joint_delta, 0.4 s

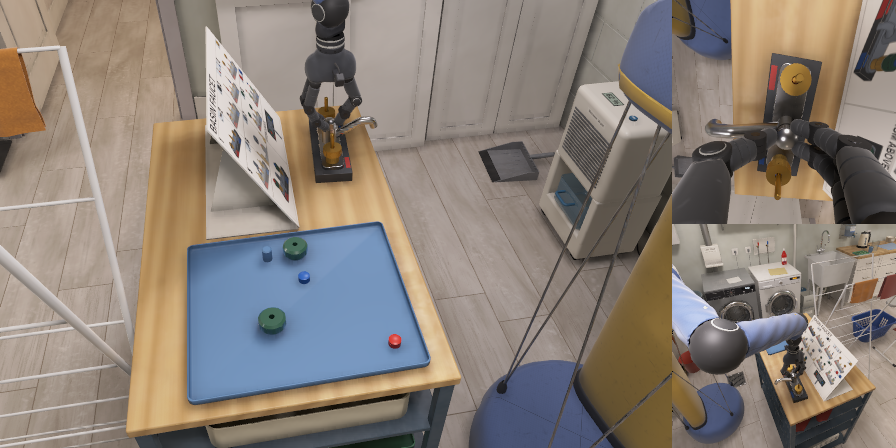R joints 88 83 -115 113 -65 -11 127, 509 -600 97, 0 0 -100, 99 -14 0, 16, tips 0 -20 176, 15 17 177, -15 21 177. Torso joints 918. Camera 881 474 837, -25 -68 -69, -94 34 0

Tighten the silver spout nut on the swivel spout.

R490500512496497504793484t500527486i500485494m500476489
